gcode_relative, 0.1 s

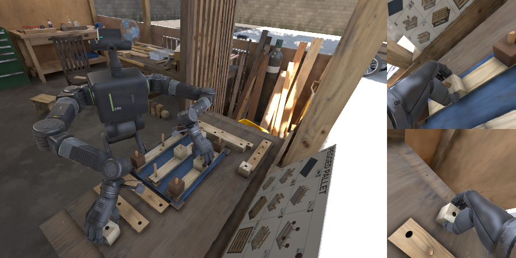R 672 -240 68, 0 0 -100, 56 -83 0, 44, tips 16 19 124, 21 78 125, 4 78 125, -13 77 122, -27 76 109. L 576 197 92, 0 -1 -100, -95 -31 0, 45, tips 15 -18 124, 21 -77 125, 4 -77 125, -13 -77 121, -28 -73 110. Base. Camera 1074 -198 726, -67 46 -58, 54 84 5

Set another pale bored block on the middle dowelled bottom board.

T1 G91 G1 X-0.2 Y0.1 Z7.0 A0.0 B0.0 C0.0 S29.1
T1 M100 (thumb) -0.6 -2.1 1.5
T1 M100 (index) 0.1 1.0 0.5
T2 G91 G1 X-0.3 Y-0.1 Z0.4 A0.0 B0.0 C0.0 S29.5
